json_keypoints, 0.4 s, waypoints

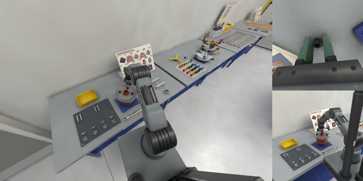R 628 -50 870, 1 0 -100, -90 44 -1, 25. Base. Camera 10 137 1564, 58 -25 -77, -39 -92 0
{"arm": {"points": [626.8, -50.6, 990.3, 648.0, -60.0, 870.4, 607.6, -40.2, 870.1]}, "base": [0.0, 0.0, 0.000]}

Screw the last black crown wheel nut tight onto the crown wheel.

{"arm": {"points": [626.9, -50.4, 991.3, 637.0, -54.4, 871.4, 618.7, -45.5, 871.3]}, "base": [-0.1, 0.0, 0.000]}
